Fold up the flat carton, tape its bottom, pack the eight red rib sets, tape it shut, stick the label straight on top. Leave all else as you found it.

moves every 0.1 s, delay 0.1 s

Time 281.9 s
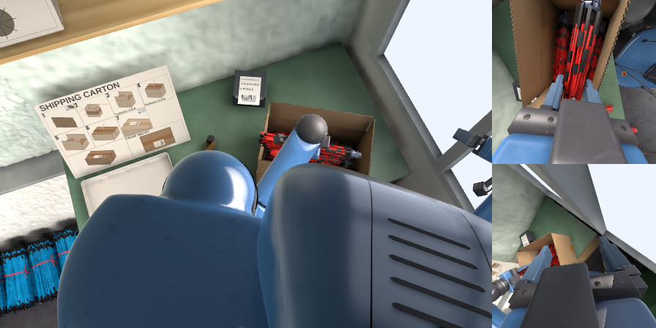C568 R644745359496577563588533466094e610754276 L554792376516596521481524405041e497763305

L506532501495500500500
L499539499494500501500
L498543498493500501500
L499545497490500502500
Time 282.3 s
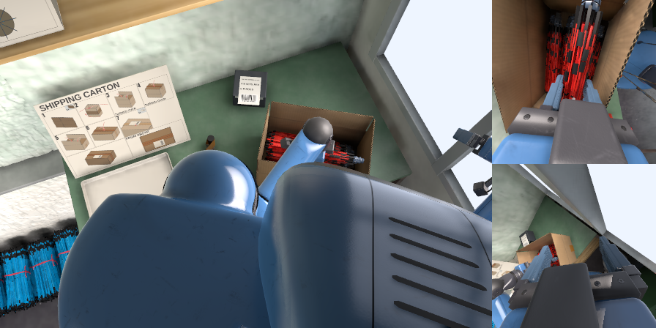C568 R644745359496577563588533466094e610754276 L558805377515598515481517403041e499763308

L499545495488500502500
L499537496491500502500
L499529497495500501500
L499524497
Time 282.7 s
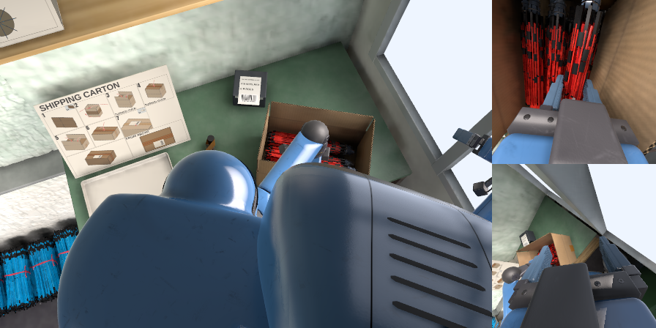C568 R644745359496577563588533466094e610754276 L557826376512599498481501402041e502762312

L499521497
L499512498
hold
hold
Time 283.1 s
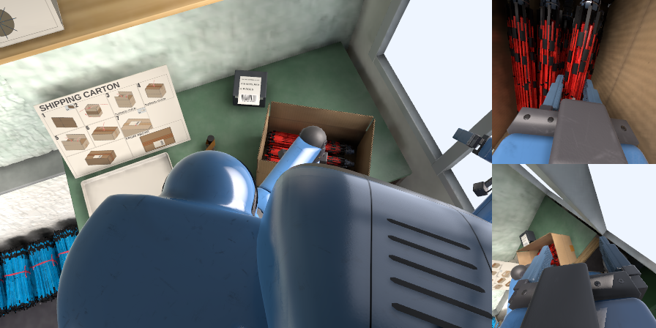C568 R644745359496577563588533466094e610754276 L557833375512599498481500402041e503761313

hold
L500500500
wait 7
L500500500500500500510
L500500500500500500506
L500501500
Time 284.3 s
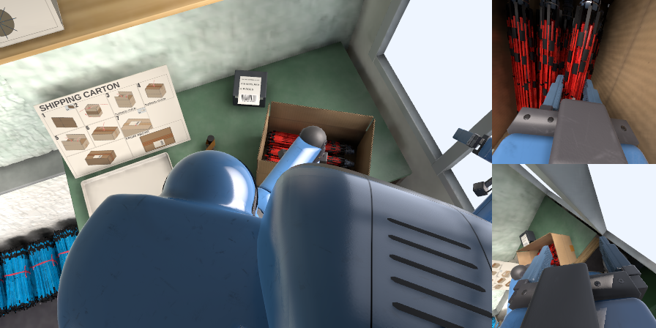C568 R644745359496577563588533466094e610754276 L557833375512599498481500402041e503761313

hold
hold
L500486502501500500500
L501466507
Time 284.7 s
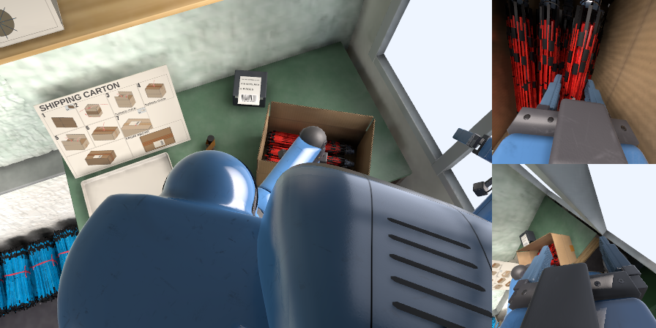C568 R644745359496577563588533466094e610754276 L557833375512599498481500402047e503761313

L502457515505500499500
L504459525510499498500
L503457522511499498500
L501452511510500498500
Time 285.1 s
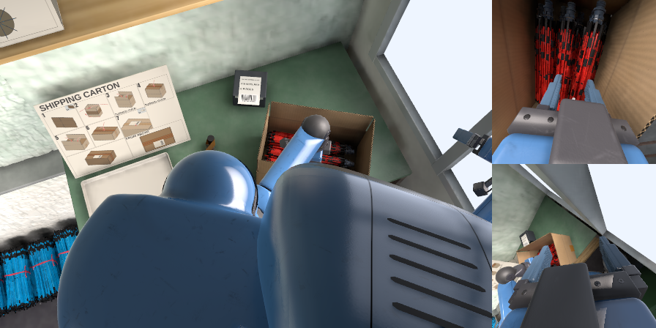C568 R644745359496577563588533466094e610754276 L558819380513599504481506402047e503761313

R497500500501498501500 L497451506507500497500
R492500499503495502500 L492453508504501494500
R484501500506490504500 L483458515503502488500
R475501501508484507500 L473464524504502481500
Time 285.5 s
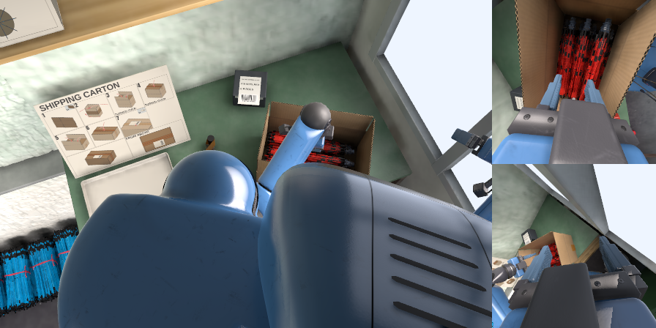C568 R643745359492576564589535470094e610754275 L557795386520597517482521404047e502762313

R470501501510480509500 L467467529505503477500
R468501500511480509500 L465466529506503476500
R469501498511480509500 L464465528506502477500
R469501497511480509500 L464464527507502477500
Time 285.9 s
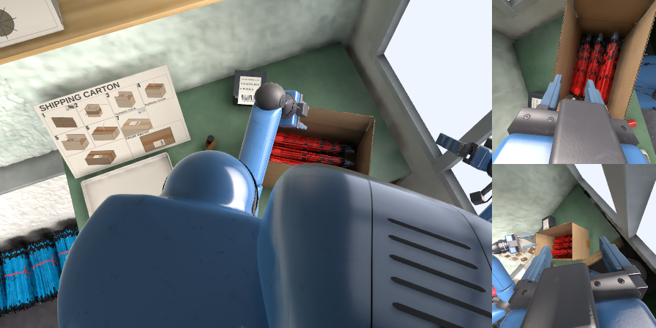C568 R630746359465564569588548500094e608756271 L543780398550584522487532406047e495762314

R469500497512480510500 L464463526508502476500
R469500496512480510500 L463463524508502476500
R469501495512480510500 L462462523508502476500
R469500494512481510500 L460462523508502476500
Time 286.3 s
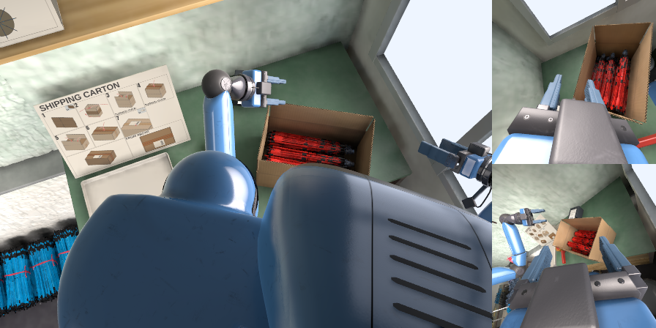C568 R616746358437544563575556536094e606758268 L527763410577557528498545411047e488761320

R471500494511482509500 L462464521508501478500
R474500495510484508500 L466467517508501479500
R483499496507489506500 L476477511506501485500
L490490505
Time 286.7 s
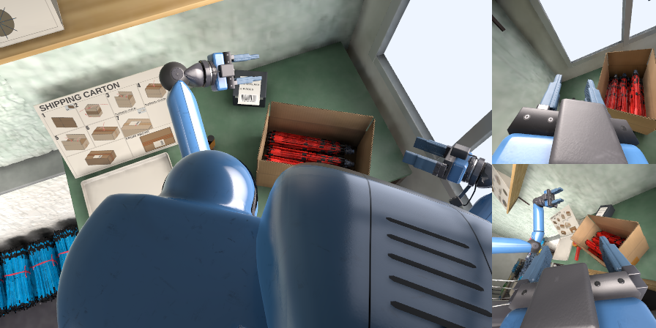C568 R603746356416524549553556564094e605758269 L510747419592524530514554417047e479757328

R500500499
R501500499
hold
hold
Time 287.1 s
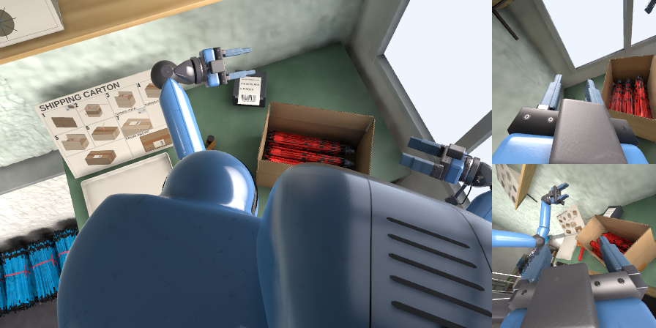C568 R602746355414521546549556567094e604758269 L508745420594518530516555418047e478756330

hold
R499500501
hold
hold
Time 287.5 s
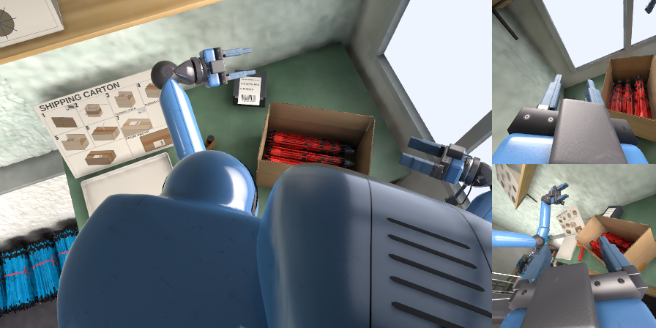C568 R602746355414521546549556567094e604758269 L508745420593518530516555418047e478756330

hold
R500501500 L500501499
R500505500e501505501 L500505499e500505499
R500510500e501511501 L500510500e500511500
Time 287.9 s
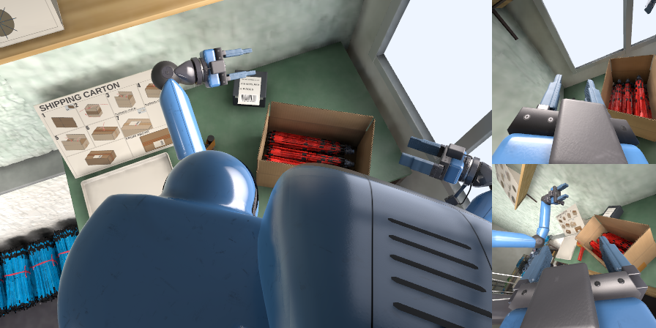C568 R602746355414521546549556567094e604758269 L508745420593518530516555418047e478757330

R500514500e501516501 L500514500e500516500
R500518500e500519500 L500518500e500519500
R500523500e500520500 L500523500e500521499
R500525499e499521499 L500525500e500521499
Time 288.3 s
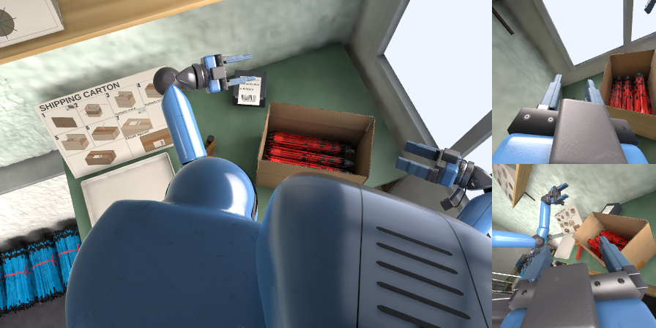C568 R602754355414521546549556567094e604765269 L508753420593518530516555418047e478763330

R500524499e500520500 L500523500e500521499
R500521500e500520500 L500521500e500520500
R500519500e500519501 L500520500e500520500
R500518500e501519501 L500518500e500520500
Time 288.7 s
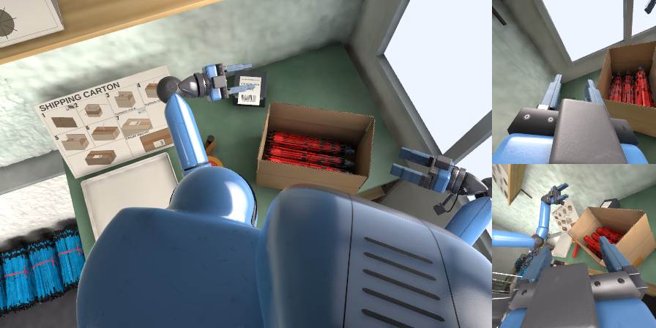C568 R602765355414521546549556567094e604774269 L508763420593518530516554418047e478772329

R500519500e500520501 L500519500e500520500
R500520499e500520500 L500520500e500520500
R500520499e500520500 L500519499e500520500
R500520500e500520501 L500519499e500520500
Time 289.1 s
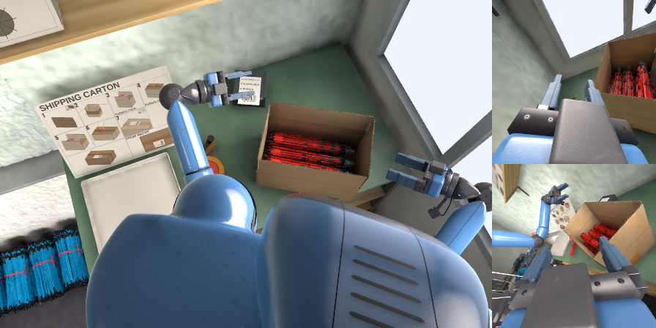C568 R602774355414521546549556567094e604783269 L508772420593518530516554418047e478781329

R500519500e501520501 L500519500e500520500
R500519500e500520501 L500519500e500520500
R500520500e500520501 L500520500e500520500
R500520500e500520501 L500520500e500520500
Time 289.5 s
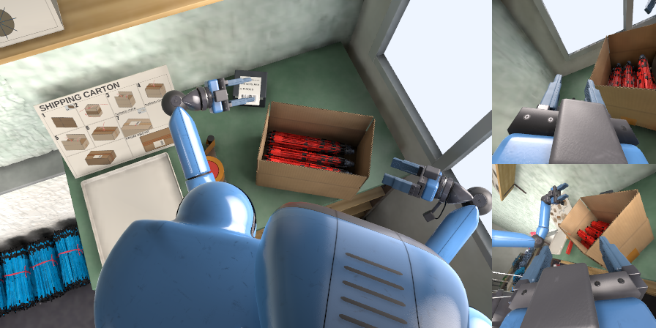C568 R602783355414521546549556567094e604792269 L508781420593518530516555418047e478790329

R500520499e500520500 L500520500e500520500
R500519499e500520500 L500519500e500520500
R499519500e500520501 L500519499e500520500
R499519500e501520501 L500519499e500520500
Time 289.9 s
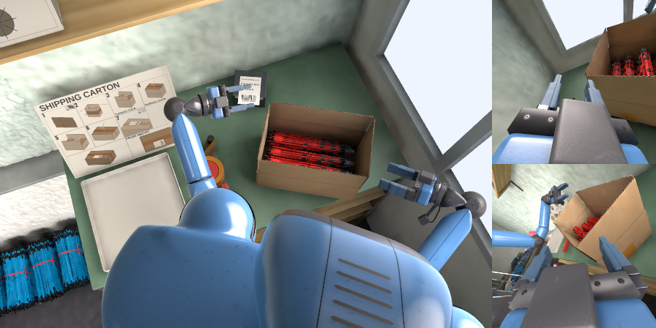C568 R602792355414521546549556567094e604801269 L508790420593518530516554418047e478800329

R500520500e501520501 L499520500e500520500
R500519500e501520501 L499519500e500520500
R500515500e501519502 L500515500e500520501
R500509499e502515502 L500510500e500515501
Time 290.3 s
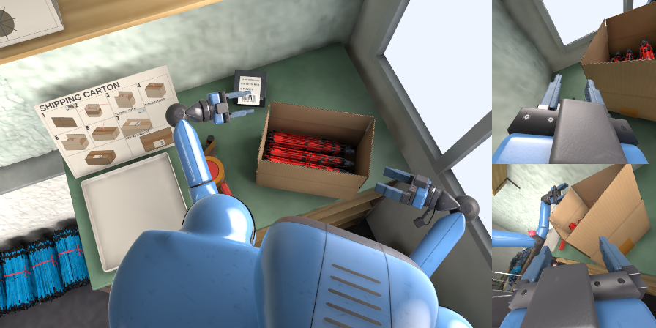C568 R602800355414521546549556567094e604810269 L508799420593518530516554418047e478809329

R500504499e501507501 Le500508501
hold
hold
R500501500
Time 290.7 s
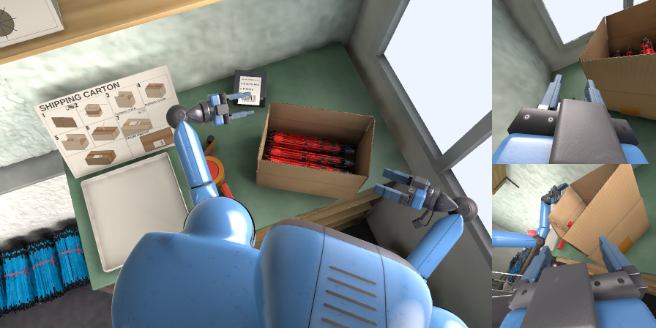C568 R602802355414521546549556567094e605814269 L508800420593518530516555418047e478813330

L500501500
L500501500500500500540
R497501502501498501500 L500501500500500499540
R493502504503496502500 L499501500500500499540
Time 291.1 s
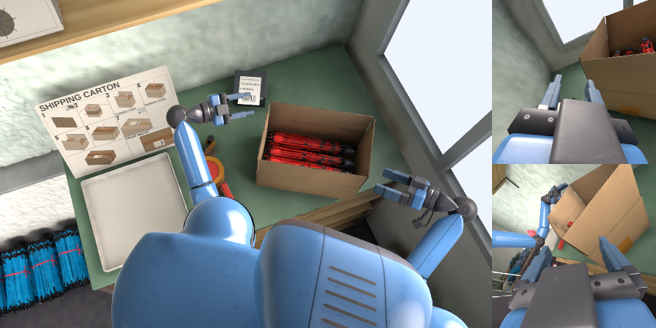C568 R601802355414521546549556567094e604814269 L508801420593518530516555418047e478813330

R493502504503497502500 L498500500500500499540
L499500500500500500538
R499500500500499500500
hold
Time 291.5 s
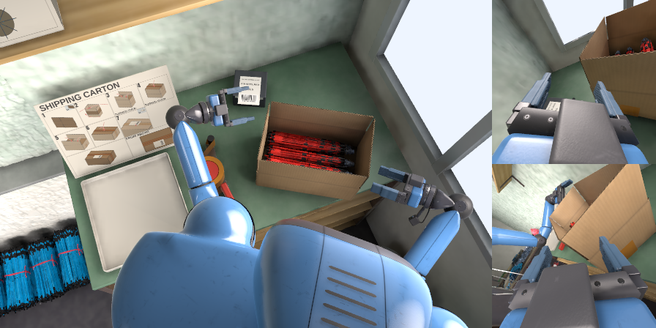C568 R599803357412517543545555571094e604814270 L507801420594518530517554418092e478813330

hold
hold
R490505505503500498500 L510503497
R480510509505500497500 L520507493
R477509509505500497500 L524508492
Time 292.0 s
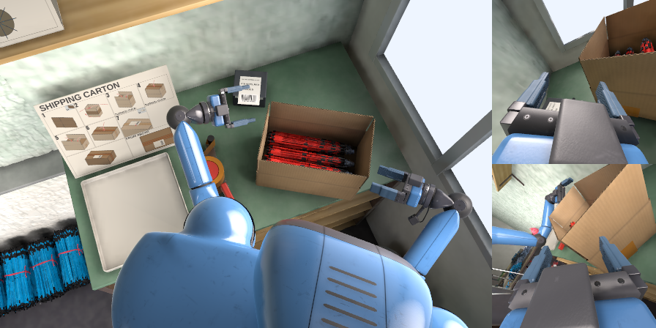C568 R598804358412518543546553572094e604814270 L509802420594518530517554418094e478813329

R479507508504500497500 L525507493
R480505505 L526506493
R481505503499500501500 L527508495
R479508502496500503500 L526513497
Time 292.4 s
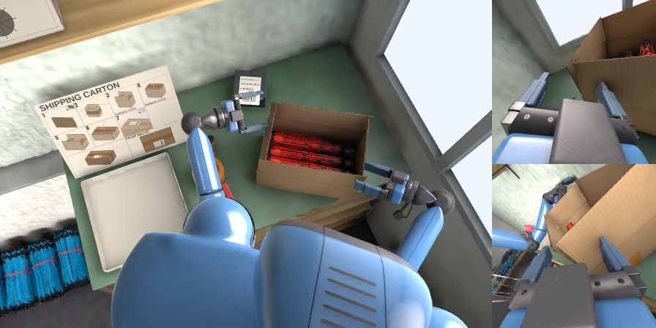C568 R588807361412519544548546575094e600815269 L520804417593518531517555418093e483815324

R477512502493499505500 L524516499500500499500
R482515502489498507500 L520518498505500500500
R487515503488498509500 L514518496509500501500
R491511502492498507500 L508513498506500500500
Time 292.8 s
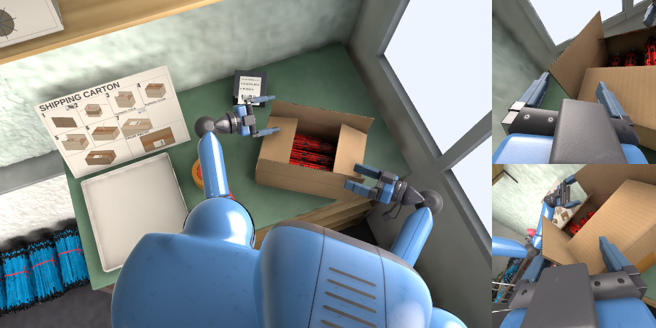C568 R582811362412518544546555569094e597816268 L529810416593518531516558420093e486817320

L506510499502500500500
L506510500
hold
hold
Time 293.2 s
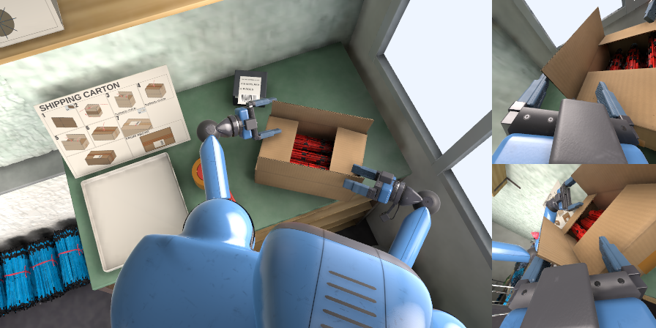C568 R581811363412516544544559567093e597816268 L529812415593516533516563424094e486817319

R493508499 L505507502
R493508497 L505507504
R492508495 L505507505
R493508495 L505506507
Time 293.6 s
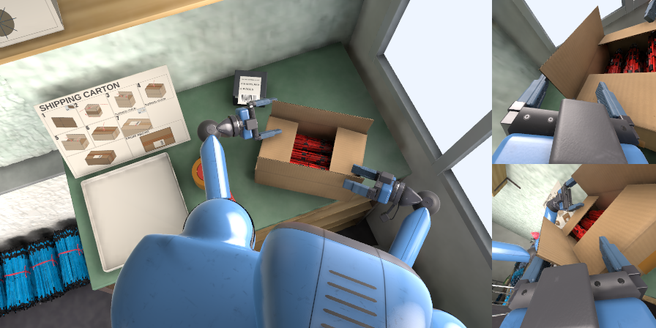C568 R581811362412516544544559568093e596816267 L530812415593516532516562423093e486817319

hold
hold
hold
hold
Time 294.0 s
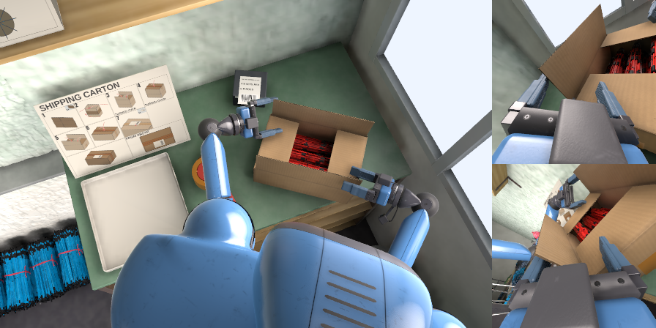C568 R580812361411516544544559567093e596817266 L530812416594517531515562423093e486817320

R498509510486502508460 L505508493513503502490
R499512519477506515460 L508511482524507504490
R500515520475505517460 L509515481526506505490
R499516515477500517490 L509520484524504506490
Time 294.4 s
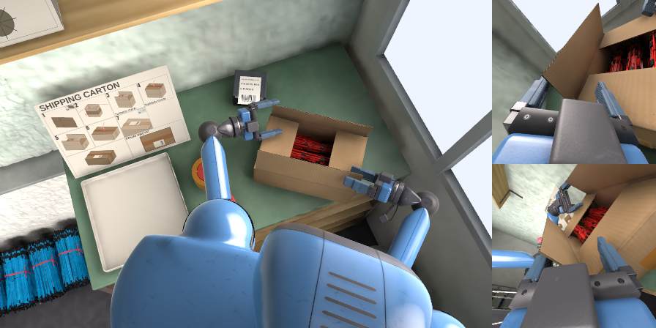C568 R582812364413514546541572556080e597816268 L531811413594512531512574434086e486817318

R497516511479498516490 L511522486523504510490
R496515509482499515490 L509525488519503508460
R496517510484500512490 L507527490515502505460
R498517510486500511490 L506529492511501503490
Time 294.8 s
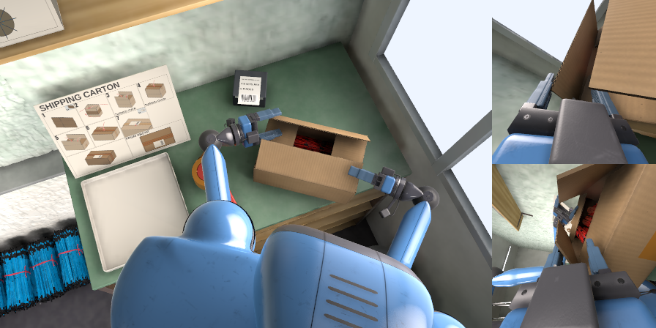C568 R584814368411509544527590535042e599814273 L531811408594507532507592462073e487818312

R501502505502500498490 L501504506499500500490
R501500503506500494490 L500503509492500499490
R501500504501501499490 L500504507497499498490
R500501502499501501490 L499506502499499499490
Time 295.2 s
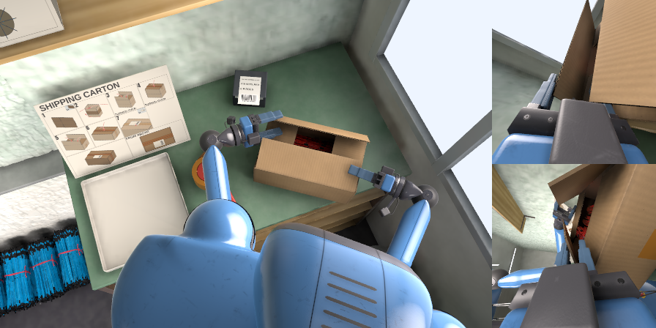C568 R584815369410509543525591533020e600814274 L532811408595507532504594467066e487819312

R500501501499500500492 L499506502499500499490
R500503502499500500493 L500507503498500500460
R501503502498501500494 L500507504498500500460
R501502501498501499495 L500507503499500500460
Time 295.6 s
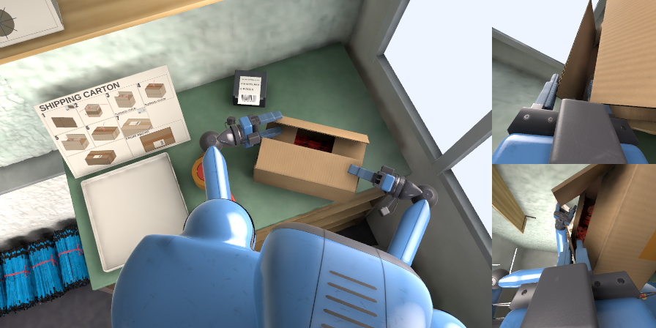C568 R583815370410507543524591534011e600814274 L532810408595506532506594467051e487819311

R501501501498501499495 L500506502499500500464
R501501501498500499495
hold
hold
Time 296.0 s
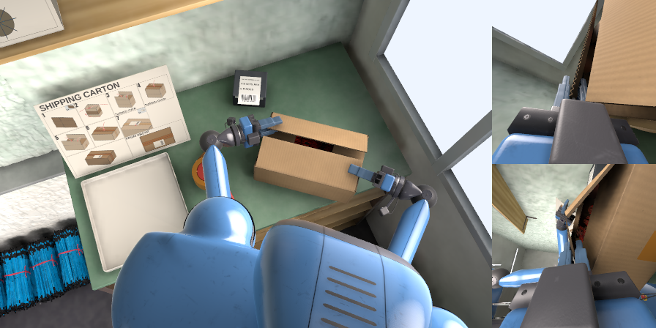C568 R584815370410506544523591535009e600814274 L532813408595508531504593464015e487819312

R500504500494500500500 L500500499505499499500
R501507501491501502500 L500504497507499499500
R501508502491501503500 L501507497507499498500
R501508502491501503500 L501509496507499498500
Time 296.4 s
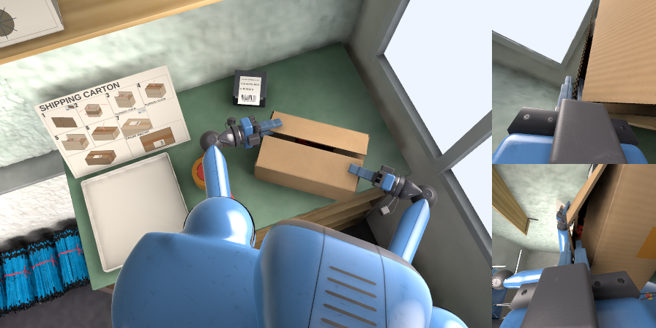C568 R584816370410506543520593530009e600813274 L532815408595509530502594467011e487819311

R501508502491502503500 L501509494506499498500
R501508503492502503500 L501508493505499498500
R503508505494500502500 L501507492503497498500
R505507508496498501500 L501505493501496498500
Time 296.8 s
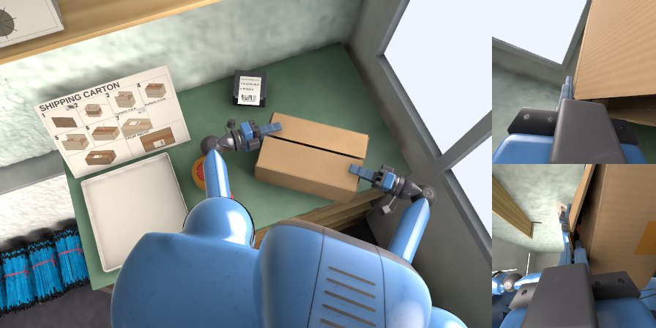C568 R585818371409504542514597521008e601812276 L532818406595507532501597476009e488819309

R504506509496498500500 L501505494500496498500
R503506508496499500500 L502505496499497498500
R502506507497500500500 L502505496499497498500
R502506506497500499500 L501504495
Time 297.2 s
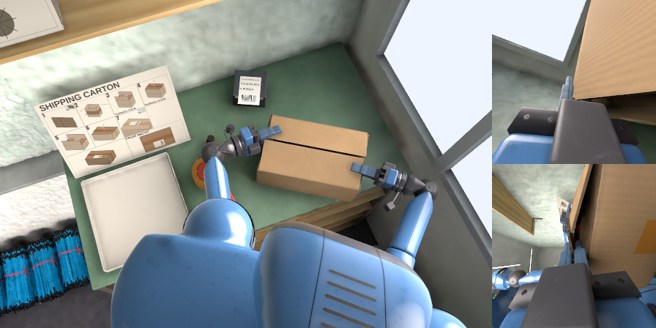C568 R586818372407504536512597521008e604809281 L531818404592507537502597477008e488820304

L501504496499498498500
hold
hold
L504493506486501495540
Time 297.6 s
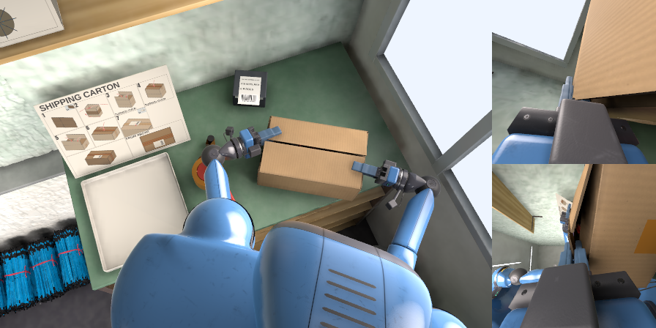C568 R587818373406504534512597521008e605808283 L531818403592507540503597477008e489820301

L506482512473501492540
L504480513473500491540
L501482511477499491540
L498485510479499493540
